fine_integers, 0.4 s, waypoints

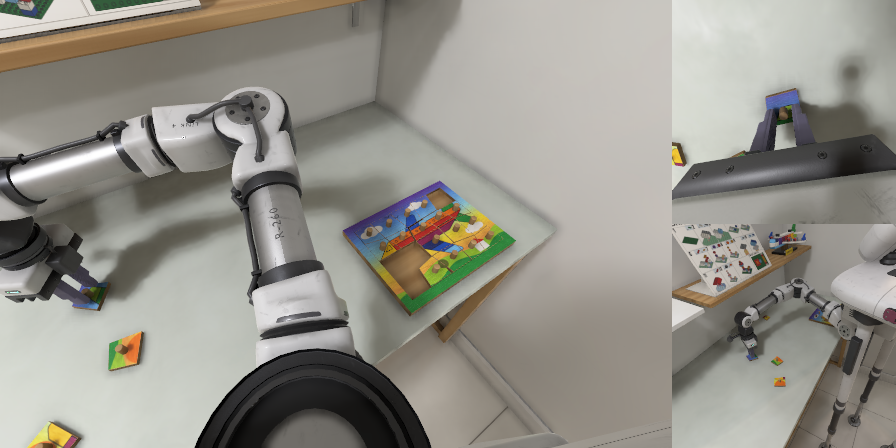R 561 385 27, 0 0 -100, 100 -10 0, 23. Base. Camera 245 -14 506, 62 -11 -77, -18 -98 0
56113,38523,2719,23256,21070,-5,2275,0,0,0

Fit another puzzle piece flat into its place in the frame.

56113,38523,2319,23254,21073,-2,0,-9,28,0
